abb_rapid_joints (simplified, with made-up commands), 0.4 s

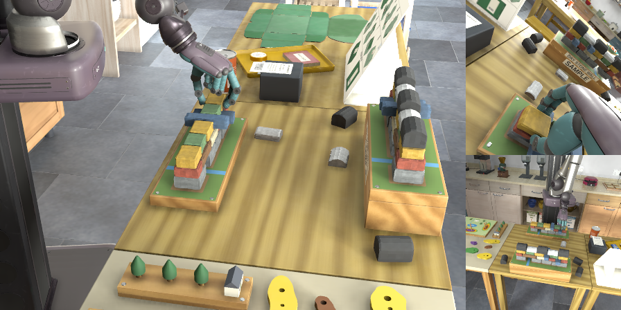R joints -29 29 -24 144 9 -26 18, 389 12 88, 2 1 -100, 97 -26 1, 38, tips 15 20 124, 24 72 125, 7 73 126, -10 43 56, -22 42 51. Torso joints 630. Base. Camera 332 -1174 627, 7 87 -49, 100 -8 0
MoveAbsJ [-29.4,29.4,-24.0,144.2,8.7,-26.5,17.9], v10, fine, tool0;
g_MoveTo 37.7;
Set_thumb [14.6,20.0,124.3];
Set_index [24.3,72.4,125.3];
Set_middle [6.9,73.0,125.5];
Set_ring [-10.0,43.2,55.6];
Set_little [-22.0,41.5,50.6];
Set_torso [629.6];
Set_base [0.0,0.0,0.0];

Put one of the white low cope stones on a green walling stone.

MoveAbsJ [-32.4,24.6,-29.2,138.2,11.8,-15.3,13.4], v100, fine, tool0;
g_MoveTo 64.6;
Set_thumb [14.5,7.1,124.5];
Set_index [23.3,86.6,125.4];
Set_middle [6.4,86.4,125.6];
Set_ring [-9.9,41.0,63.1];
Set_little [-21.6,39.9,56.4];
Set_base [0.0,0.1,0.0];
